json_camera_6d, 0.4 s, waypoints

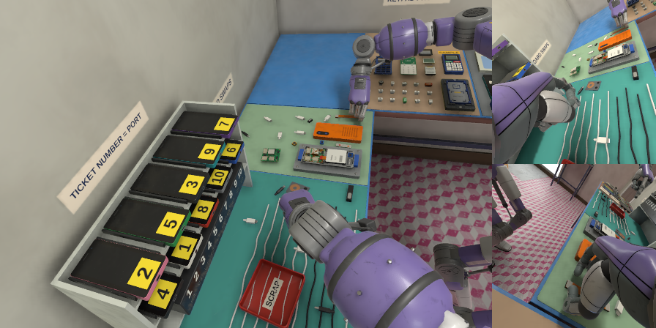R 392 -162 1068, 15 71 69, -30 70 -65, 9, tips 17 29 106, 18 64 108, 6 43 71, -10 41 62. L 123 131 673, 13 60 79, 23 76 -61, 0, tips 33 -78 94, 29 -110 122, 5 -40 64, -10 -37 59. Base. Camera 719, -15 -68 -71
{"right": {"position": [0.392, -0.162, 1.068], "rotation": [0.943, 0.111, -0.313, -0.298, 0.699, -0.650], "gripper": 0.009, "thumb": [0.017, 0.029, 0.106], "index": [0.018, 0.064, 0.108], "middle": [0.006, 0.043, 0.071], "ring": [-0.010, 0.041, 0.062]}, "left": {"position": [0.123, 0.131, 0.673], "rotation": [0.965, -0.260, 0.040, 0.230, 0.759, -0.609], "gripper": 0.000, "thumb": [0.033, -0.078, 0.094], "index": [0.029, -0.110, 0.122], "middle": [0.005, -0.040, 0.064], "ring": [-0.010, -0.037, 0.059]}, "base": [0.000, 0.000, 0.000]}

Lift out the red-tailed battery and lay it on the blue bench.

{"right": {"position": [0.388, -0.176, 1.052], "rotation": [0.943, 0.111, -0.314, -0.299, 0.699, -0.650], "gripper": 0.030, "thumb": [0.015, 0.014, 0.111], "index": [0.016, 0.080, 0.111], "middle": [0.006, 0.043, 0.073], "ring": [-0.010, 0.040, 0.066]}, "left": {"position": [0.123, 0.131, 0.673], "rotation": [0.965, -0.260, 0.040, 0.230, 0.759, -0.609], "gripper": 0.000, "thumb": [0.033, -0.079, 0.094], "index": [0.029, -0.110, 0.122], "middle": [0.005, -0.040, 0.064], "ring": [-0.010, -0.037, 0.059]}, "base": [0.000, 0.000, 0.000]}
